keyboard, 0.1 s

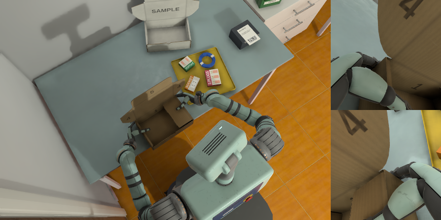R 13 1417 551, -86 18 -47, -34 48 81, 81, tips 16 -8 102, 18 89 104, 3 89 106. L -148 1423 440, 76 22 61, 64 -35 -68, 81, tips 22 12 101, 18 -89 104, 3 -89 105. Base. Camera 2256, -2 94 34, 100 2 0

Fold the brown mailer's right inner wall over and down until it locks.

R> a2 f1 s1 e1 L> x7
